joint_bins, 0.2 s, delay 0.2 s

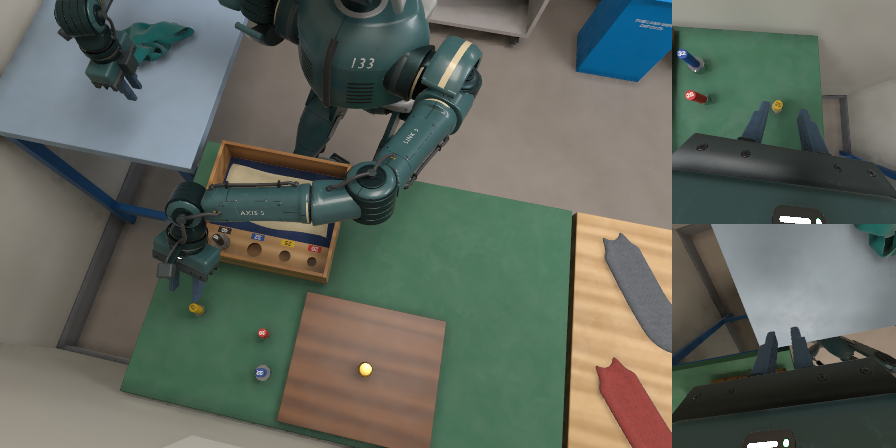R joints 114 80 -91 114 -76 109 -74, 357 -379 153, 0 0 -100, -94 -34 0, 20. L joints 103 1 -99 60 73 -75 -110, 646 -17 123, 57 7 -82, 12 -99 -1, 40. Torso joints 254. Base. Camera 620 315 961, -27 -17 -95, -53 85 0

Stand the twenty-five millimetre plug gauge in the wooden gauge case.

128 128 128 128 128 128 128 47 123 127 126 126 124 132 129 93 128 128 128 128
